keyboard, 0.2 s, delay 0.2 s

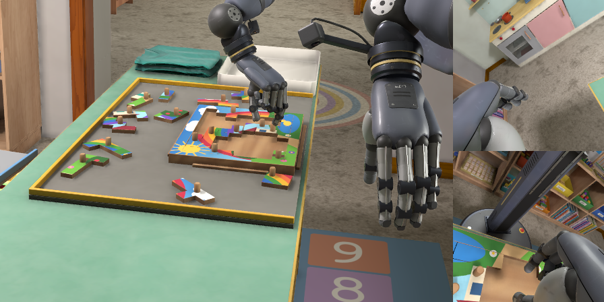R 110 516 1520, -1 100 -1, 88 0 -48, 16, tips 15 25 125, 15 69 125, 6 43 74, -10 40 66, -22 39 59. L 200 364 807, 0 100 0, -2 0 100, 96, tips 15 12 123, 21 -106 124, 4 -106 125, -13 -107 122, -28 -104 102. Base. Camera 595, 2 37 93, 100 -5 0

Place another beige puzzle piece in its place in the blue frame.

R> d2 f1 s42 e5
